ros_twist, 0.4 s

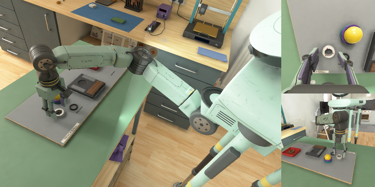R 686 396 53, 0 0 -100, 35 -94 0, 58. Base. Camera 175 560 659, 41 -58 -70, -72 -68 15

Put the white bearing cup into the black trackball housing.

twist: {linear: {x: 0.000, y: -0.002, z: -0.007}, angular: {x: 0.00, y: 0.00, z: 0.00}}
gripper: {position: 0.058}
cmd_vel: {linear: {x: 0.000, y: 0.000}, angular: {z: 0.000}}
